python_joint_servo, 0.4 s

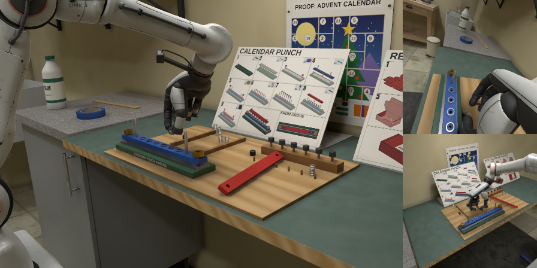R joints 7 16 94 16 90 -106, 571 93 932, -23 12 -96, 43 90 1, 12, tips 24 43 155, 25 91 156, 9 62 106, -14 57 94, -30 55 84. Torso joints 363. Base. Camera -57 -750 1229, 63 72 -28, 74 -67 -5
arm.servo_j([0.128, 0.284, 1.638, 0.271, 1.564, -1.852])
arm.gripper.move(0.012)
arm.move_thumb(0.024, 0.043, 0.155)
arm.move_index(0.025, 0.091, 0.156)
arm.move_middle(0.009, 0.062, 0.106)
arm.move_ring(-0.014, 0.057, 0.094)
arm.move_little(-0.030, 0.055, 0.084)
torso.move(0.363)
base.move(0.000, 0.000, 0.000)

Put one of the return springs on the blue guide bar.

arm.servo_j([0.087, 0.532, 1.389, 0.126, 1.881, -2.008])
arm.move_thumb(0.024, 0.044, 0.156)
arm.move_index(0.024, 0.091, 0.156)
